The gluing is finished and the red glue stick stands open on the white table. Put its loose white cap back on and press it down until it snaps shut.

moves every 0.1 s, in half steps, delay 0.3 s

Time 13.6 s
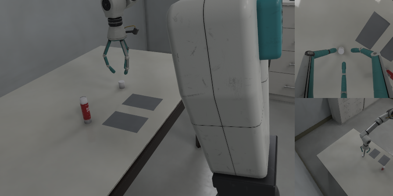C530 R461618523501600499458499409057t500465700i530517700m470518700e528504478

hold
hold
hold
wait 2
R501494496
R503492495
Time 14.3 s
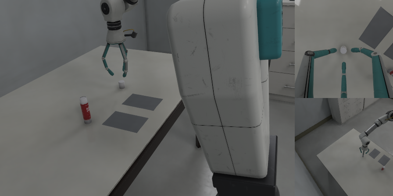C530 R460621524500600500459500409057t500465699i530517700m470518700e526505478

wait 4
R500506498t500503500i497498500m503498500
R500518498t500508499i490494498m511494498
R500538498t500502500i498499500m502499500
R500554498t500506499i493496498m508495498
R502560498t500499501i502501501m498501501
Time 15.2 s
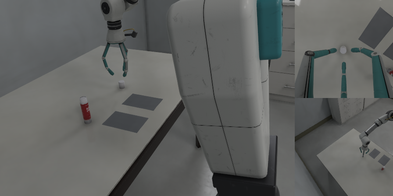C530 R460621524500600500459500409054t500467699i529517700m471517700e526506478

R502556498t500502501i499499501m502499501
R500542498t500503501i498499501m502499501
R501528496502500500500t500505500m504497500
R500514498t500506500i495498500m505497500
Rt500506500i496498500m505497500
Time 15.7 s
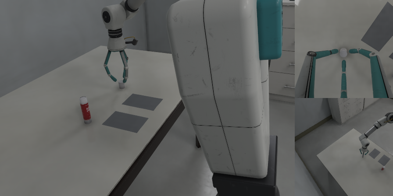C530 R460631524500600499459500409043t500471700i525514699m476514700e523512478

Rt500506500i496498500m505497500
Rt500506500i496497500m505497500
Rt500506500i496497500m505497500
Rt500508497i492495497m509495496
Rt500521491i474485488m527485487
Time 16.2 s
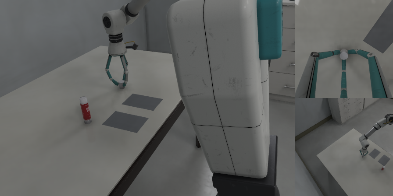C530 R460634524500600500459500409027t500480700i518511699m483510700e522513478

Rt500534484i458476477m542475476
Rt500537483i454473474m545473473
Rt500535484
R501494496t500534485m545472473
R500482492
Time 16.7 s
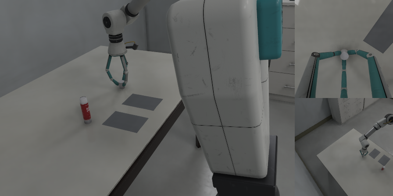C530 R460634524500600500459500409022t500485698i516511699m486509699e522513478

R499464485
R494434474
R490406461e526452496
R486384446499500506500
R484374433497500512500
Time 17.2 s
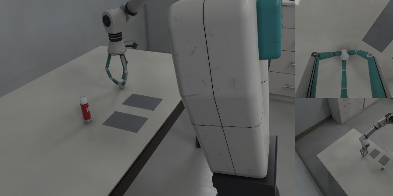C530 R460630523500600500459500409022t500485698i516511699m486509699e524510478

R482374418496500516500
R476382404498500518500t500530487i471475481m528484484
R472400389498500518500
R472424395496500516500t500495504i510496505m491506508
R482454424t500496504i508495505m492505508
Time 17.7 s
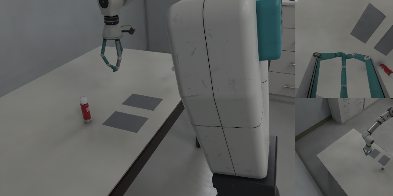C530 R456608510493600500459497409001t500492695i499509694m503498691e535496477

R491476459497500505500t500498503i507495504m493504506
Rt500503501i500495501m497503504
Rt500505500i496497500
Rt500505500i495497500
Rt500506500
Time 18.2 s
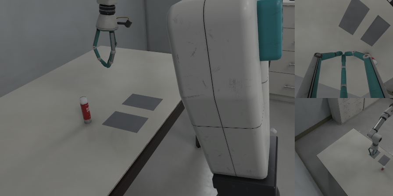C530 R451599497486599499459493409003t500489700i507504700m496501699e541490475

Rt500504499i495496498m506497498
Rt500518492i476486488m524487488
Rt500512495i483490492m516491492
Rt500505498i492496497m507496497
Rt500503499i493496497
